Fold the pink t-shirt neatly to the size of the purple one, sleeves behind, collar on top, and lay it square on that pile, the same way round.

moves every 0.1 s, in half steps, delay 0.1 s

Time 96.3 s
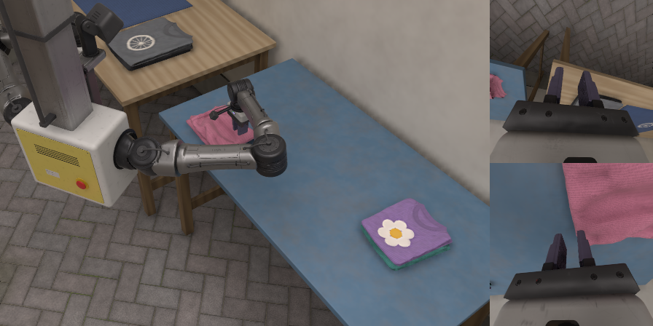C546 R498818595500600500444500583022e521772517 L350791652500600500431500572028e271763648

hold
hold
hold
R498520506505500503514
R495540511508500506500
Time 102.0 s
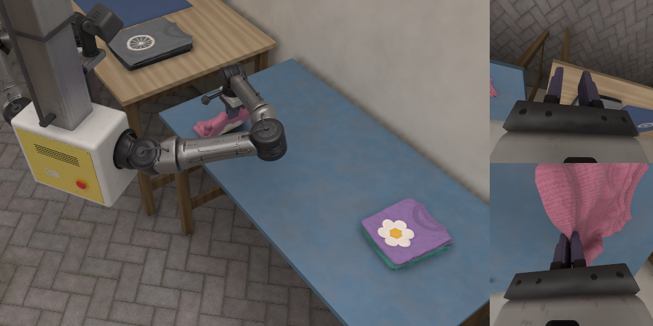C546 R491806604499600502445498583005e520764527 L350791652500600500431500572028e271763648

R505454506
R509452504501496496500
R513450502503492492500e494478498
R519450501504490491500
R523450499506490492500
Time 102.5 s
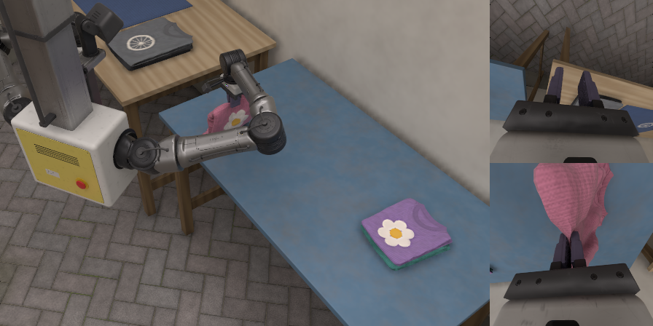C546 R493794605502600501442500582005e519759529 L350791652500600500431500572028e271763648

R528448495506492492500
R532448493506492492500
R533454491504490491500
R536460491504490491500
R536468491504490491500
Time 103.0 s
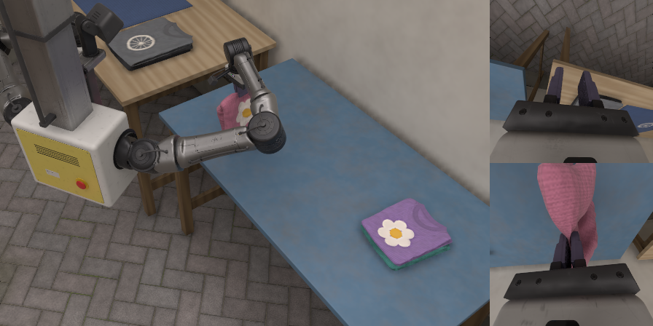C546 R500781604509599507436501577005e518757526 L350791652500600500431500572028e271763648

R534472490504490491500
R535478488502484490500
R536484486499478487500
R542488485499476484500e500504478
R543488484499476484500
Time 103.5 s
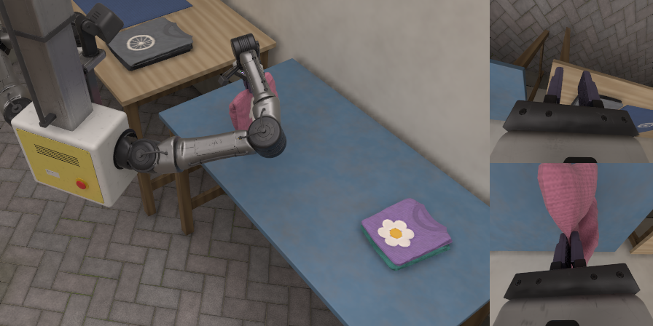C546 R509774601517598510427506568005e519758522 L350791652500600500431500572028e271763648

R547488481499476484500
R548488480499476484500
R546488479499476484500
R548490477499476484500
R549492475499476484500
